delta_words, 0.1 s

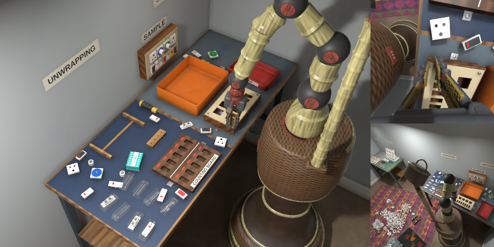R 217 1411 1247, 0 100 0, -92 0 39, 15. Base. Camera 1474, 0 75 66, 100 0 0

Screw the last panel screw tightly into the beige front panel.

R right 1 down 2 near 1 cw 1 close 8 B500500500
